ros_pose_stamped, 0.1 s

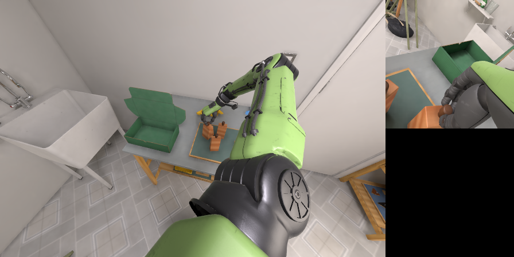R 390 -533 157, 0 0 -100, 63 77 0, 11, tips 15 32 125, 24 60 125, 6 57 126, -10 40 66. Base. Head -49 49. Camera 102 -59 723, 44 -50 -75, -75 -66 0
pose: {position: {x: 0.3904, y: -0.5328, z: 0.1574}, orientation: {x: -0.336, y: -0.942, z: 0.000, w: 0.000}}
gripper: {position: 0.0114}
thumb: {thumb_x: 0.0151, thumb_y: 0.0320, thumb_z: 0.1247}
index: {index_x: 0.0236, index_y: 0.0600, index_z: 0.1255}
middle: {middle_x: 0.0060, middle_y: 0.0568, middle_z: 0.1260}
ring: {ring_x: -0.0100, ring_y: 0.0402, ring_z: 0.0662}
base: {forward: 0.0000, left: 0.0000, turn_left: 0.000}
head: {pan: -0.850, tilt: 0.850}

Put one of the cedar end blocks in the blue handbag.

pose: {position: {x: 0.3906, y: -0.5328, z: 0.1574}, orientation: {x: -0.336, y: -0.942, z: -0.001, w: 0.001}}
gripper: {position: 0.0000}
thumb: {thumb_x: 0.0156, thumb_y: 0.0384, thumb_z: 0.1226}
index: {index_x: 0.0234, index_y: 0.0575, index_z: 0.1251}
middle: {middle_x: 0.0060, middle_y: 0.0540, middle_z: 0.1239}
ring: {ring_x: -0.0100, ring_y: 0.0402, ring_z: 0.0652}
